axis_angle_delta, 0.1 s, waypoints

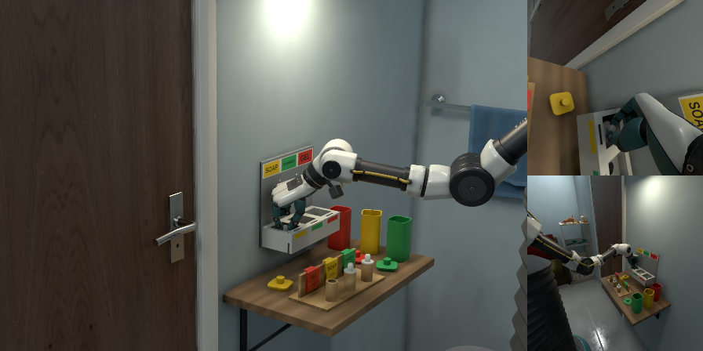R 636 -381 128, 11 -35 -93, 97 25 2, 2, tips 15 34 124, 16 57 126, 7 45 63, -10 42 56, -22 42 51. Base. Camera 523 1442 753, 9 -96 -26, -100 -9 1

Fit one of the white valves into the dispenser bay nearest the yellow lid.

position: 0.0 0.0 -0.6; rotation: -0.34 -0.83 0.45 0.1; gripper: 0.1; thumb: 0.2 1.5 -0.5; index: 0.3 -1.3 -0.5; middle: 0.0 0.0 0.0; ring: 0.0 -0.1 0.1; little: 0.1 -0.1 0.1
base: 0.0 0.0 0.0
